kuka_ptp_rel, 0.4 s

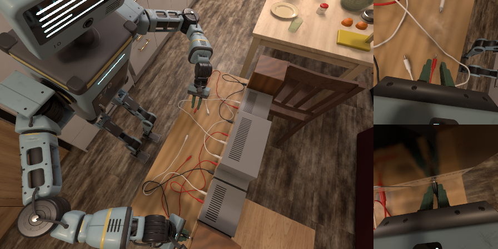R joints 103 53 -93 75 72 -49 29, 660 -410 44, 47 1 -88, 2 -100 0, 13. L joints 89 55 -81 112 86 -56 -36, 453 167 37, 5 -50 -86, -100 -7 -1, 22. Torso joints 399. Base. Camera 641 -306 844, -21 39 -90, 90 43 -2

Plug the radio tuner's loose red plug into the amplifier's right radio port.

R: PTP_REL {A1 -0.03, A2 -0.04, A3 0.13, A4 0.05, A5 -0.11, A6 -0.12, A7 0.07}
R: GRIP(0.3)
L: PTP_REL {A1 -0.30, A2 -0.10, A3 -0.07, A4 -0.37, A5 -0.01, A6 0.22, A7 -0.64}
SET_base({forward 0.3, left 0.0, turn_left 0.05})
